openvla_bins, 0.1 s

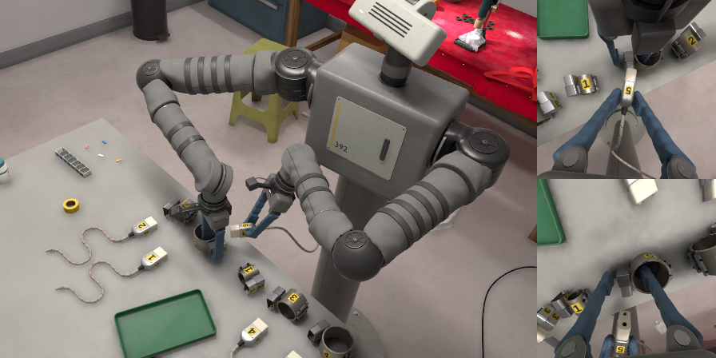R -151 178 1450, -9 72 69, -47 -64 61, 53. L -45 131 1436, -50 69 53, -19 -68 71, 21. Camera 1956, 8 -72 -69

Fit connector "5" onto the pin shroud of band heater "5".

128 128 128 128 128 128 110 128 128 128 128 128 128 1
